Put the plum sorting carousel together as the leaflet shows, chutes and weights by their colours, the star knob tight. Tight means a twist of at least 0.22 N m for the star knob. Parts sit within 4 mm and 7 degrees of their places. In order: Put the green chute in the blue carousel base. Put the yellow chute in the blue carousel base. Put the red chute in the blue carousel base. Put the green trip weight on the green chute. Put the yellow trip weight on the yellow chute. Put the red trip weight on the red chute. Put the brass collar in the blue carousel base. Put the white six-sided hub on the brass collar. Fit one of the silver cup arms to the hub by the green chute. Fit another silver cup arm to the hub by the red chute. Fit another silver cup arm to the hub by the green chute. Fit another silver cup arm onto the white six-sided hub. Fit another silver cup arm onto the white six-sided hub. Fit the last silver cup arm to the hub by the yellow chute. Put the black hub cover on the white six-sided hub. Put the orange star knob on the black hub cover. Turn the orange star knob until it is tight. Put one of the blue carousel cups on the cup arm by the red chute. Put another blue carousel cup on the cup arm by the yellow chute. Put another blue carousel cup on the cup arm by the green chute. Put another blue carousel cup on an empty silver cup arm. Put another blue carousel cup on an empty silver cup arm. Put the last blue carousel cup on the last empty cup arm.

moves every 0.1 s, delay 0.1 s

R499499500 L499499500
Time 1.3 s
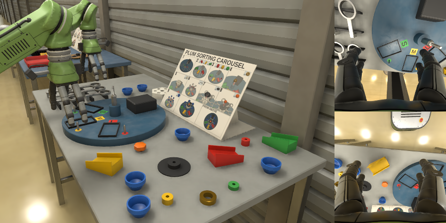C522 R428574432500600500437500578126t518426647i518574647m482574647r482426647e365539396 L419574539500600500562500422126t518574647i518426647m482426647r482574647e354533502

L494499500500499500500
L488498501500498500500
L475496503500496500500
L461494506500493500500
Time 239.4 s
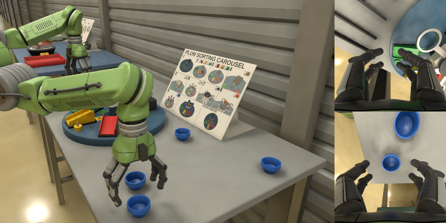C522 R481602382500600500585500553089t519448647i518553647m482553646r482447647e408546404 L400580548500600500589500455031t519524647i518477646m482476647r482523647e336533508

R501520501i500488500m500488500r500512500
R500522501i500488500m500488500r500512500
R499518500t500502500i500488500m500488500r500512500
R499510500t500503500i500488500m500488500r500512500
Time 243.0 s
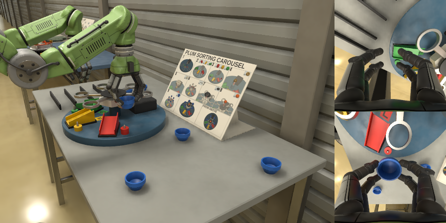C522 R463578477500600499585500553043t519469646i518527646m482524645r482471646e404542436 L400580548500600500589500455031t519524647i518477646m482476647r482523647e336533508

R491497540
R494498525
R497499511
hold
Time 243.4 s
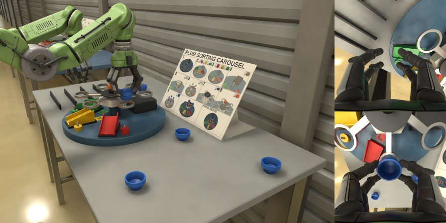C522 R461577490500600500585500553043t519469646i518527646m482524645r482471646e406541442 L400580548500600500589500455031t519524647i518477646m482476647r482523647e336533508

hold
Re498484498
hold
hold
R500503499
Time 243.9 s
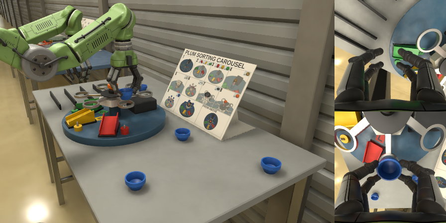C522 R461577490500600500585500553043t519469646i518527646m482524645r482471646e406541442 L400580548500600500589500455031t519524647i518477646m482476647r482523647e336533508

R500508499
R500513498
R500515499
R499514499
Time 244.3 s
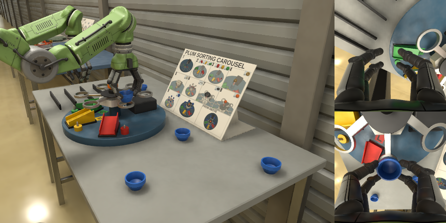C522 R461581490500600500585500553043t519469646i518527646m482524645r482471646e405543442 L400580548500600500589500455031t519524647i518477646m482476647r482523647e336533508

R499510499
R499505499
hold
hold
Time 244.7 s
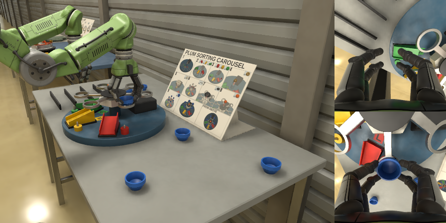C522 R461585489500600500585500553042t518468646i518527645m482524645r482471646e405544441 L400580548500600500589500455031t519524647i518477646m482476647r482523647e336533508

hold
Rt500505499i500490498m500492498r500513497
R499498500t500502499i500497499m500497499r500504499
Rt500499500i500501500m500501500r500499500
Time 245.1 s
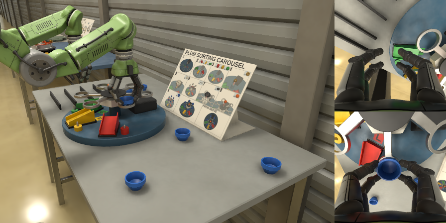C522 R461585489500600500585500553043t519468646i518527646m482524645r482470646e405544441 L400580548500600500589500455031t519524647i518477646m482476647r482523647e336533508

Rt500499500i500501500r500499500
Rt500498500i500502500m500502500r500499500
Rt500498500i500502500m500503500r500498500
Rt500494500i500507500m500508500r500495500
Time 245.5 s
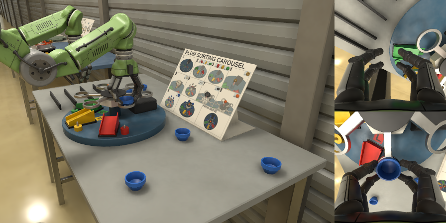C522 R461585490500600500585500553048t519465646i518529646m482526645r482467646e405544441 L400580548500600500589500455031t519524647i518477646m482476647r482523647e336533508

Rt500492500i500511500m500513501r500490500
Rt500495500m500512501r500492500
Rt500501501i500503501m500505501r500499500
R500494497500499500500t500498500i500506500m500507500r500496500
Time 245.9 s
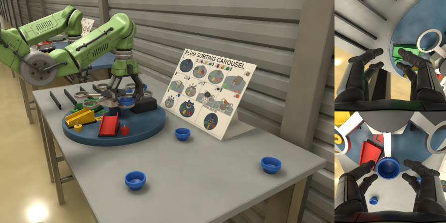C522 R461585490500600500585500553063t519460646i518539646m482538646r482459646e405544441 L400580548500600500589500455031t519524647i518477646m482476647r482523647e336533508

R500487494500497500500t500491500i500510500m500511500r500491500
R503485480500490500500t500486500i500515500m500515500r500486500
R506489463500481500500
R509497447500472500500
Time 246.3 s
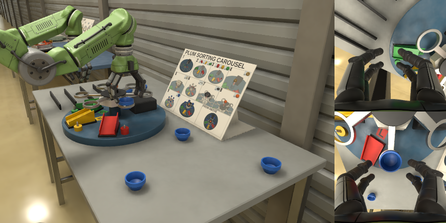C522 R463580482500600500576500565087t519448647i518552646m482551647r482448647e404543438 L400580548500600500589500455031t519524647i518477646m482476647r482523647e336533508

R510504437500466500500
R511512433499464500500
R511519433499464500500
R511523435499464500500
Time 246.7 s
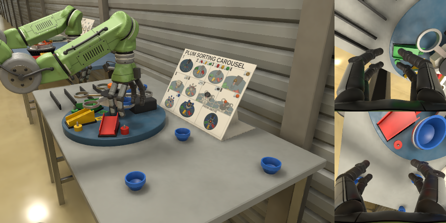C522 R468584456500600501536499593091t519446647i518554646m482553646r482446646e400545426 L400580548500600500589500455031t519524647i518477646m482476647r482523647e336533508

R511524435499464500500
R511523435499464500500
R510523435499464500500
R510522437499465499500
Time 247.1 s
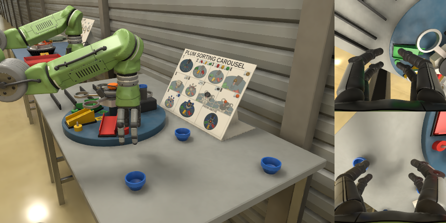C522 R472594429499600501485499599091t519446647i518554646m482554646r482446646e398547418 L400580548500600500589500455031t519524647i518477646m482476647r482523647e336533508

R510521439499467499500
R508517451499474499500
R505511467499482499500
R502506483499490499500
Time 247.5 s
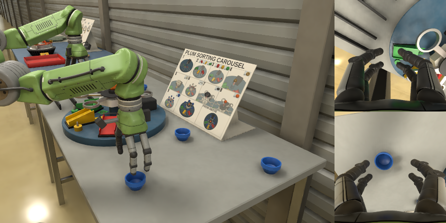C522 R476601409499600501450499586091t519446647i518554646m482554646r482446646e399547413 L400580548500600500589500455031t519524647i518477646m482476647r482523647e336533508

hold
R500499499
hold
R499499500
